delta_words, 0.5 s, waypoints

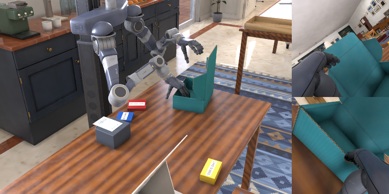R 156 821 1500, 0 100 -7, 97 -2 -23, 96, tips 15 -12 123, 21 106 124, 4 107 125, -12 107 122, -28 104 102. L 249 627 1625, 34 74 -58, -38 68 63, 96, tips 15 13 123, 21 -106 124, 4 -107 125, -13 -106 122, -28 -103 102. Base. Camera 1596, -1 48 88, 100 3 0

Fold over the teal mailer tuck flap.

R left 6 down 18 away 1 tipaway 2 tipleft 5 close 8t500500500i500501500m501484504r500499500l500500500 L right 46 up 73 near 77 tipnear 6 ccw 9 tipright 3t500500500i500500500m501501500r500500500l500501500 B500500500
